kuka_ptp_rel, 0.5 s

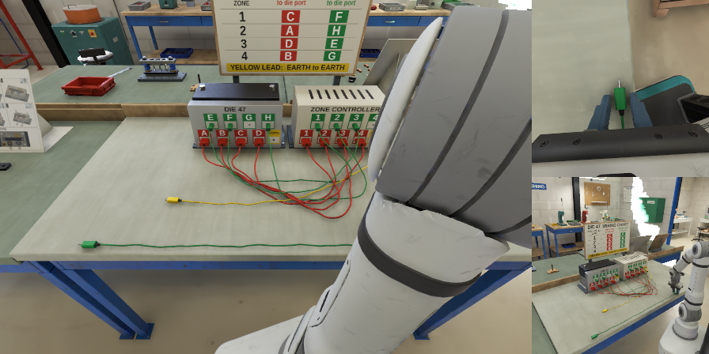R joints 50 -3 142 -31 33 83, 222 -294 18, -10 -33 -94, -95 30 0, 28. Torso joints 353. Base. Camera 3 125 550, 70 -22 -68, -30 -95 0

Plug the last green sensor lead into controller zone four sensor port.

PTP_REL {A1 0.07, A2 0.18, A3 -0.02, A4 -0.09, A5 -0.12, A6 0.10}
GRIP(0.0)
